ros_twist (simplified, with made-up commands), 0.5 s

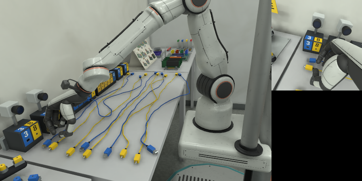R 602 356 32, 7 37 -93, 98 -18 0, 8, tips 24 46 155, 25 88 157, 9 62 105, -14 57 93, -30 55 84. Base. Camera 86 826 429, 35 -87 -36, -94 -34 -8

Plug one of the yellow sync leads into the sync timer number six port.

twist: {linear: {x: 0.008, y: 0.033, z: -0.047}, angular: {x: 0.00, y: 0.01, z: 0.02}}
gripper: {position: 0.008}
thumb: {thumb_x: 0.000, thumb_y: 0.000, thumb_z: 0.000}
index: {index_x: 0.000, index_y: 0.000, index_z: 0.000}
middle: {middle_x: 0.000, middle_y: 0.000, middle_z: 0.000}
ring: {ring_x: 0.000, ring_y: 0.000, ring_z: 0.000}
little: {little_x: 0.000, little_y: 0.000, little_z: 0.000}
cmd_vel: {linear: {x: 0.000, y: 0.000}, angular: {z: 0.000}}
